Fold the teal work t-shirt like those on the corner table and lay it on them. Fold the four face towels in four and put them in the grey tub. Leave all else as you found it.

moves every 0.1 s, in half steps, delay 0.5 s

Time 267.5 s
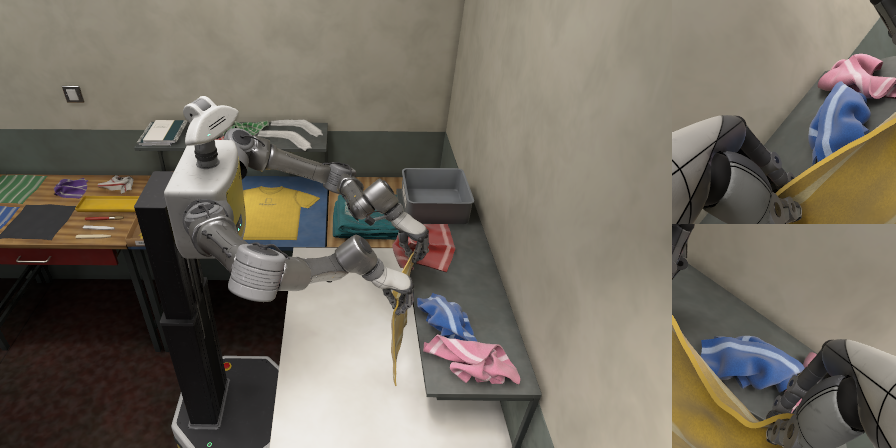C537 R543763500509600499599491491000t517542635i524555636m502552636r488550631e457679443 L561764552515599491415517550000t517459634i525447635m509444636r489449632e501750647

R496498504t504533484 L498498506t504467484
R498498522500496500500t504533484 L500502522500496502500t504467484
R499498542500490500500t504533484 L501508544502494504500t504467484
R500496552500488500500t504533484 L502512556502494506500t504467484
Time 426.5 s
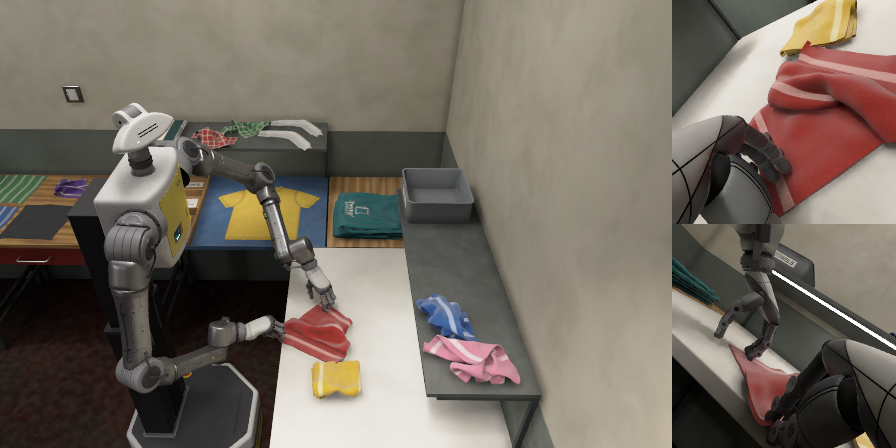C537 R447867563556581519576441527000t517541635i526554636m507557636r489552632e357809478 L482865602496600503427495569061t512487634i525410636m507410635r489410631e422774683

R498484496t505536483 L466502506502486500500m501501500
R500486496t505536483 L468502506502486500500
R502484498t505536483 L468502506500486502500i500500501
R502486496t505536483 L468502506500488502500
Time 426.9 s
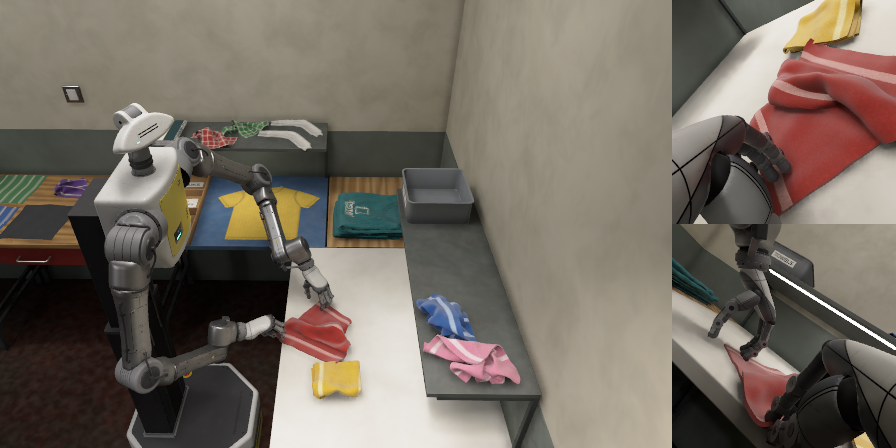C537 R447865563555581519576441527000t517541635i526554636m507557636r489552632e357808478 L478865603496600503423495564062t512488634i525410636m506410636r489410631e418776685

R503488492t505536483 L468502506502488500500e474512506
R505490492t505536483 L468502506502486500500m500501500
R505492490500500500500t505536483 L466502504500486502500
R505492490t505536483 L468502504500486502500
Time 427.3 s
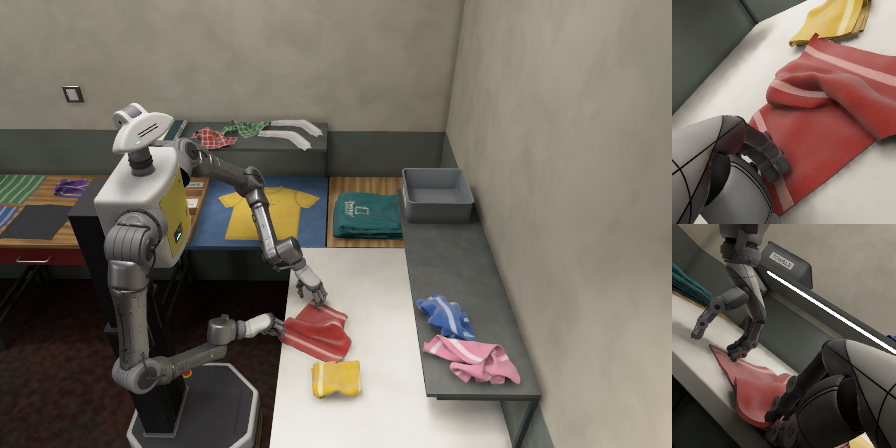C537 R447862562555581520576441527000t517541635i526554636m507557636r489552632e355808477 L472865604496600503417495556061t512488634i525411635m507410636r489410631e411780686

R505490490t505536483 L468502506502486500500
R505490492500500500500t505536483 L468504506500486500500
R505490492500500502500t505536483 L466504506498486496500
R505492490t505536483 L466506506497486488500m500501500
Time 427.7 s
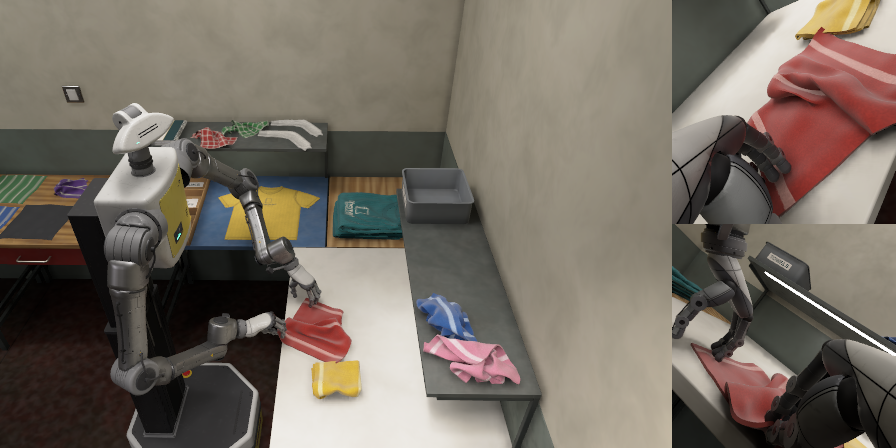C537 R448860561555581519576441527000t517541635i526554636m507557636r489552632e354808476 L466865606496600502412495547062t512488634i525410636m507410636r489410631e404783688

R505492490t505536483 L464510507494486478500
R505490490498500500500t505536483 L464512507490488471500
R505490490t505536483 L464514507490492467500e393532484
R505492490t505536483 L465514509492496467500e394526480
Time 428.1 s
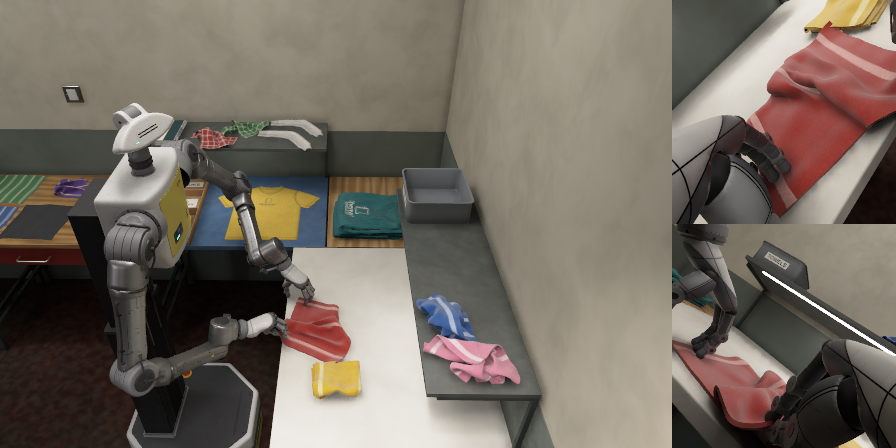C537 R450858559555581520577442527000t517541635i526554636m507557636r489552632e354807474 L460865607496600501408496538062t512488634i525410636m507410635r489410631e397787688

R507492491t505536483 L467514508490498467500e392524470
R507492491500500502500t505536483 L469514508489498465500e391522462
R505490490t505536483 L468514506492500467500
R505490490t505536483 L466518504492500469500
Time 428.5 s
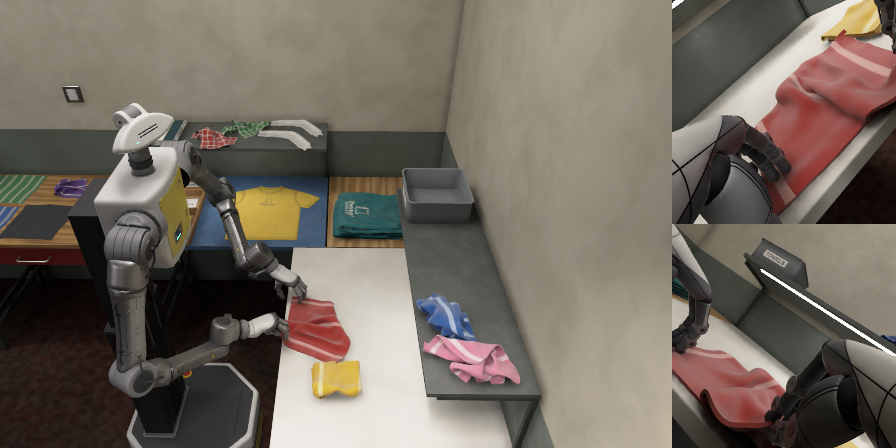C537 R451857556554582519577443528000t517541635i526554636m507557636r489552632e354807473 L454867608513599496405514529061t512488634i525410636m507410635r489410631e379793688

R505492492t505536483 L468520502492500469500m500499500
R505494492t505536483 L474516500490502473500
Rt505536483 L486508499493504484500m500501500
Rt505536483 L494502498498502496500
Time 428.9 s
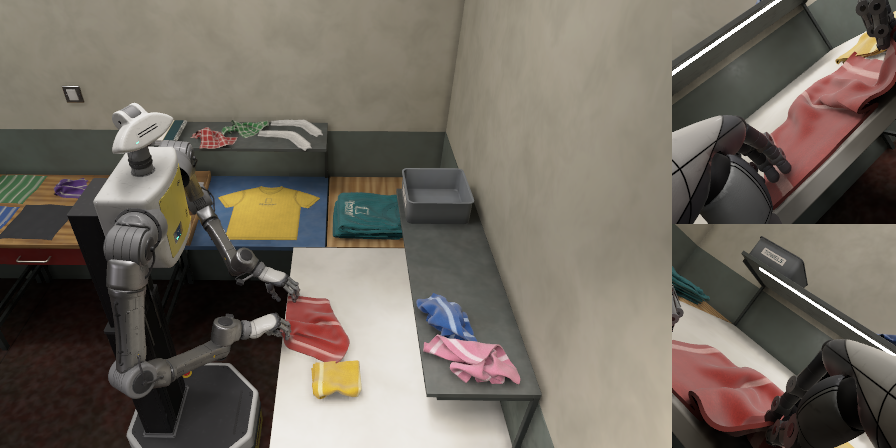C537 R453855555553583519578444528000t517541635i526554636m507557636r489552632e355806472 L449869610538592489412539525061t512488634i525411636m507411635r489410631e357798682

Rt505536483
Rt505536483
Rt505536483 Lm500502500
Rt505536483
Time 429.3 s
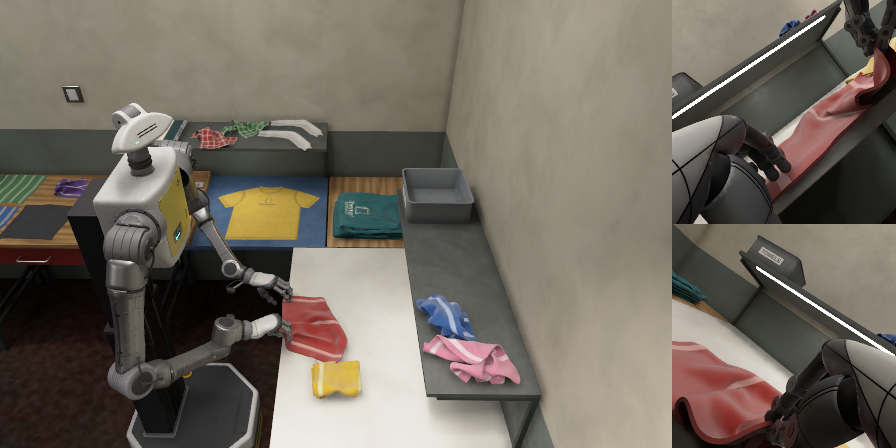C537 R454854553553583519578444528000t517541635i526554636m507557636r489552632e355806471 L444872610556581484422558523062t512488634i525410636m507409635r489410631e352798681

R500498500t505536483 Li500502500m499503500
Rt505536483
Rt505536483
Rt505536483
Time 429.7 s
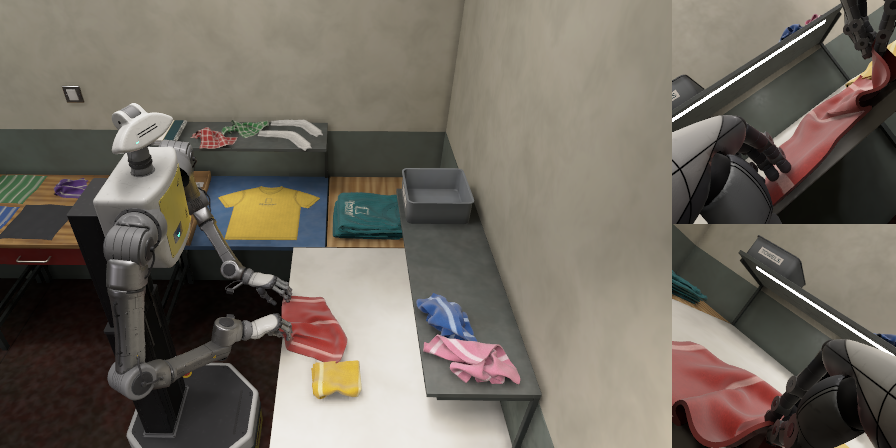C537 R454854553553583519578444528000t517541635i526554636m507557636r489552632e355806471 L444872610556581483422559523062t512488634i525410636m507409635r489410631e353798682

Rt505536483 Li500501499m500503499
Rt505536483 L494502500
Rt505536483 L488502501
Rt505536483 L486502501i500501500
Rt505536483 L488502499
Rt505536483 L492502499
Rt505536483 Lm501503500
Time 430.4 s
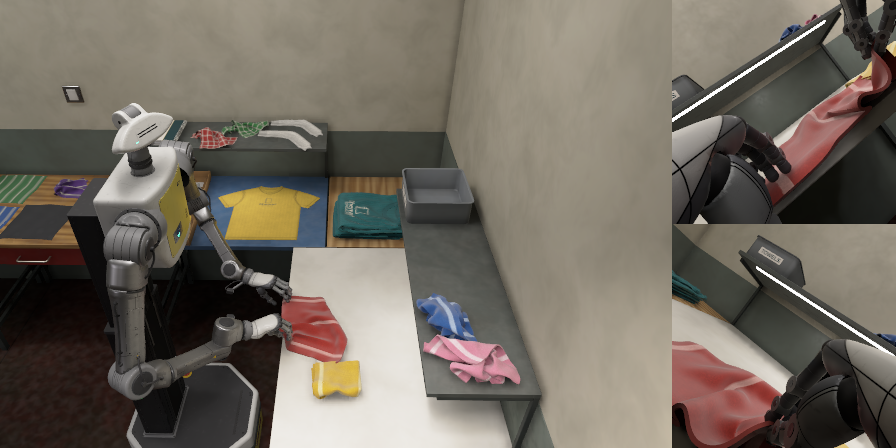C537 R454854553553583519578444528000t517541635i526554636m507557636r489552632e355806471 L444872610556581483422559523061t512488634i525410635m506410635r489410631e353798682

Rt505536483 Li500501501
Rt505536483
Rt505536483 Lt500499500i500503501r500501500
Rt505536483 L498498498t501496500i500505500m500505500r500505500
